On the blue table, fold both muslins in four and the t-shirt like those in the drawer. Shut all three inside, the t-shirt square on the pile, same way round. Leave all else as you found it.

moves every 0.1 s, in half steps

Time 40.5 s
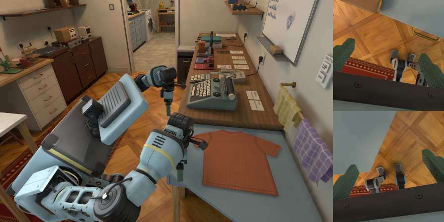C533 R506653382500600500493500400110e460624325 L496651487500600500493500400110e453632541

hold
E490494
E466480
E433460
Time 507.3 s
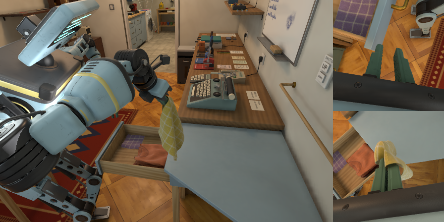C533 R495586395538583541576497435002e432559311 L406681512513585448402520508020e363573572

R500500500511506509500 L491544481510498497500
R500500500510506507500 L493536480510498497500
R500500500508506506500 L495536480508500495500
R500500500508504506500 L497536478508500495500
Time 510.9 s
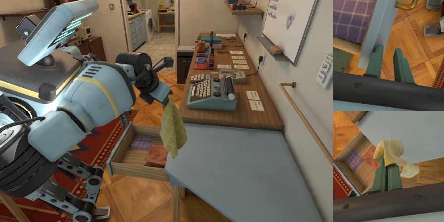C533 R495586395535582546572508431002e431561310 L426692502517588456403523508019e367603570

L526502498
L530502496
L534502496
L536500494
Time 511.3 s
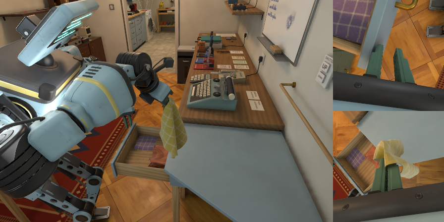C533 R495586395535582546572508431002e431561310 L432692500517588456403523508019e369608569

L538500494
L540500495
L540500495
L538500494
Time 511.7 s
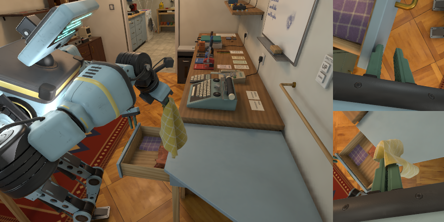C533 R495586395535582546572508431002e431561310 L440692499517588456403523508019e373614566

L538500494
L538500494
L536502494
L532502496502500498500
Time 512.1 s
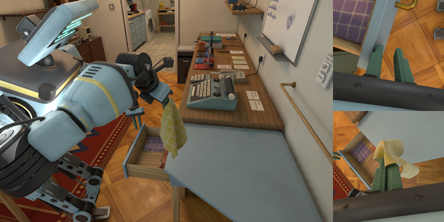C533 R495586395535582546572508431002e431561310 L447692497517588456403523508019e377619564

L526502496
L520500497
hold
hold
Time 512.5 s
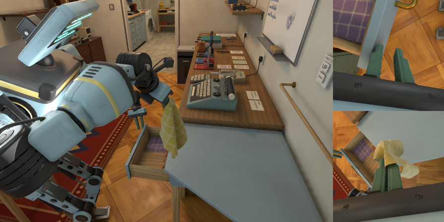C533 R495586395535582546572508431002e431561310 L450692497518588456403524509019e379622562

L502500500
hold
L500498502
R502500502500502500500 L486492505
R502500504500506500500 L471480508
R501500508500508500500 L469464508498496500500
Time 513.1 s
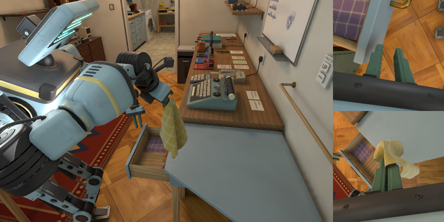C533 R495586396536582545570508429002e432560310 L446689498518588457403524508020e377619564

R503500510500508500500 L478448507496494498508
R505500514500510500500 L496428498496488494500
R507500518502512500500 L511418489495484492500
R507500520502512500500e507484516 L517426481491482491500
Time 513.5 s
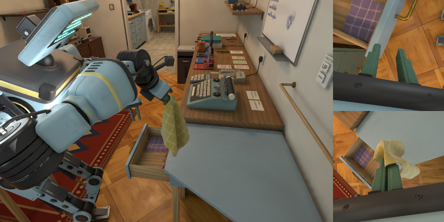C533 R496586399539582542564509424002e433559312 L446672497527585456404529497028e373608568

R509500521500514500500 L519438477489478491500
R509500521500514500500 L524452471488478493500
R509500521500512500500 L528458464486478493500
R509500521500512500500 L531462458484478493500
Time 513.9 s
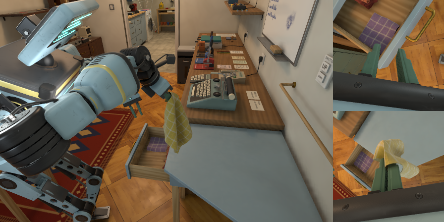C533 R498586404543582538556509418002e435556317 L452662490540579453408533478028e374608568

R509500523500514500500 L535464452484476493507
R509500523500514500500 L537468448486476493500
R507500522500512500500 L538470444486478493500
R507500520500512500500 L540474440486478493500
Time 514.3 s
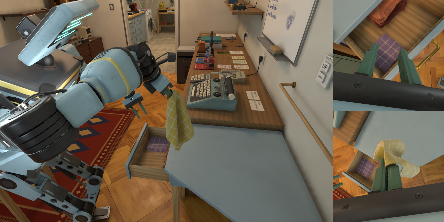C533 R500586409547582534548509413002e438554322 L460655478552571453416534458035e379620563

R509500521500512500500 L542474440486476493500
R509498521500514500500 L542474440486476493500
R507498518500514500500 L540476440486478493500
R505500516500512498500 L540476442484478493500
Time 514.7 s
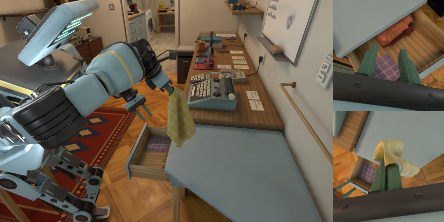C533 R502586413550582528538509408002e440551328 L469649465563564456426532441035e388636549

R505502512500512498500e503486520 L540476444484476493500
R505500510500512500500 L537476446486478493500
R505498510500510500500 L535474450484478493506
R503500510500508500500 L533474452482480493500e526532435
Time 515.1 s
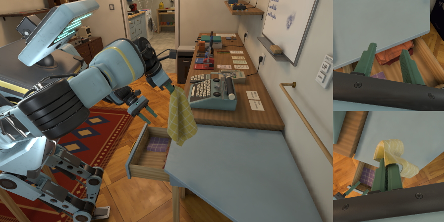C533 R503586416552582524531508405002e441549333 L477644453573555460439527425041e396647533

R503500508500506500500 L533474454481482491500
R503500508500504500500 L533472454481482489500
R503500508500504500500 L531474454481484491500
R504500506500504500500 L531476456481484491500
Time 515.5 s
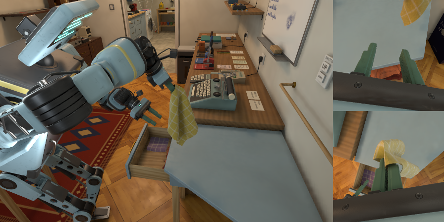C533 R504586418553582522527508404002e442548335 L484638443582544463452518414041e400653518

R504500506500504500500 L533476458481482491500
R502500506500504500500 L531476458481482491500
R502500506500504500500 L531476458481484491500
R502500502500504500500 L529480460481484491500
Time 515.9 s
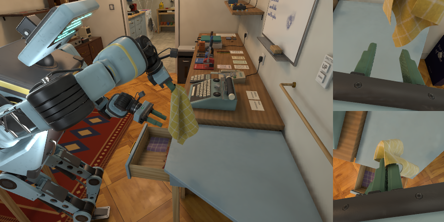C533 R504586419554582521524508403002e443548337 L491633433589533468464508407041e401657502

R502500500 L526482464483486491504
R502500500500502500500 L520484473486488493500
R500500502500502500500 L513488481490492495500
R500500502500502500500 L507494490494496498500
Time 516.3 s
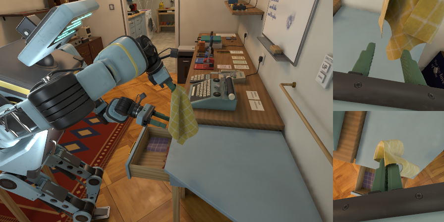C533 R504586419554582520523508403002e443548338 L495630428593526473472500404045e401659491

hold
hold
L500500500
hold
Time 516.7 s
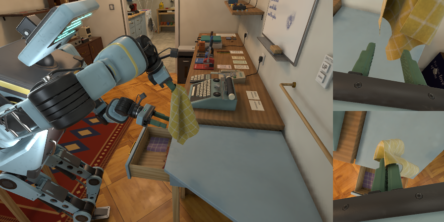C533 R504586419554582520523508403002e443548338 L495630428593526473472500404045e401659490

hold
hold
hold
hold
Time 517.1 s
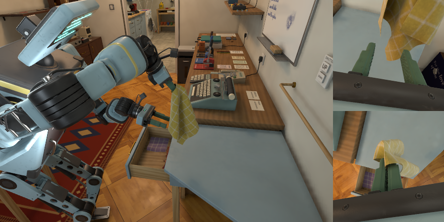C533 R504586419554582520523508403002e443548338 L495630428593526473472500404045e401659490

hold
hold
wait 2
L506500504500498496500
L513500509499498492493
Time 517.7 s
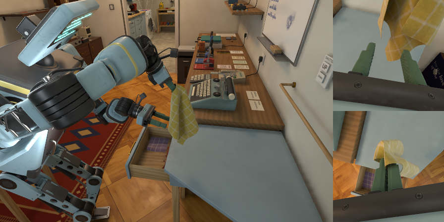C533 R504586419554582520523508403002e443548338 L496630428593525473472500404045e401659490

L519500513497498490500
L523498515497498488500e499500514
L525498512497498486500e499500510
L527498510495496484493e498502500
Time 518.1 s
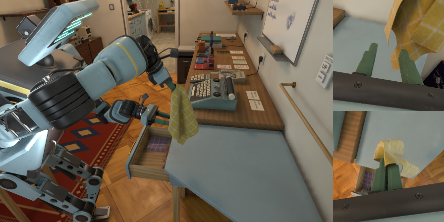C533 R504586419554582520523508403002e443548338 L501629431595515474474500403038e401659492

L530500504497496488500e502500494
L530500500498498494500e511496491
L530498496498500496500
L528500494
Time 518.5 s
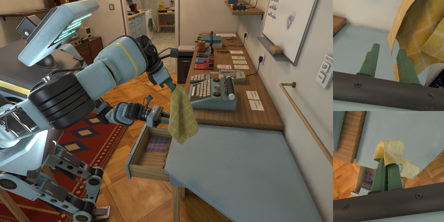C533 R504586419554582520523508403002e443548338 L508629431597509476476500403031e402658490

L528500494
L525500492
L521500489
L515500491
